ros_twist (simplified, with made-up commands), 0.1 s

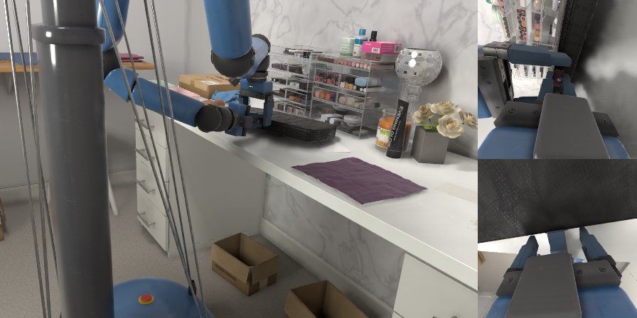R 458 162 811, 6 2 -100, 29 -96 0, 85. L 467 164 806, 95 28 -16, -16 -5 -99, 20. Base. Camera -298 -920 1126, 52 79 -32, 85 -53 6

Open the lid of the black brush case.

right_twist: {linear: {x: 0.021, y: 0.005, z: -0.005}, angular: {x: 0.00, y: 0.00, z: 0.00}}
right_gripper: {position: 0.085}
left_twist: {linear: {x: 0.000, y: 0.000, z: 0.000}, angular: {x: 0.00, y: 0.00, z: 0.00}}
left_gripper: {position: 0.016}
cmd_vel: {linear: {x: 0.000, y: 0.000}, angular: {z: 0.00}}
